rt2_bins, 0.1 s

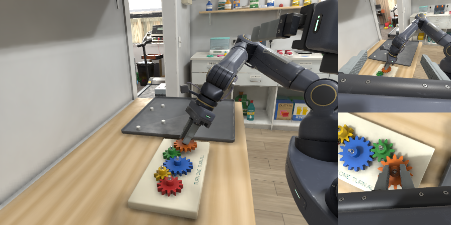R 507 -25 69, 46 24 -85, 46 -89 0, 21. L 290 242 391, 38 -92 -13, -92 -35 -20, 110. Camera 389 637 424, 23 -90 -36, -97 -23 -4

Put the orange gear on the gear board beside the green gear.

0 128 128 125 128 128 128 255 128 128 128 128 128 128 0
